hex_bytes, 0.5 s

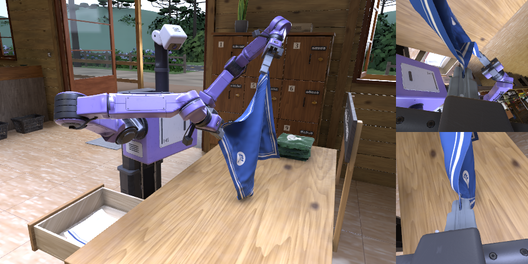R 82 288 932, 49 60 62, 79 0 -62, 2. L 271 81 1155, -35 82 -45, 5 -46 -89, 2. Base. Camera 1414, 1 29 96, 100 -2 0

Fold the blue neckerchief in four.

8FA9A555D7C351E7D9FFF9DB7DB8E1704756533FFC800800800
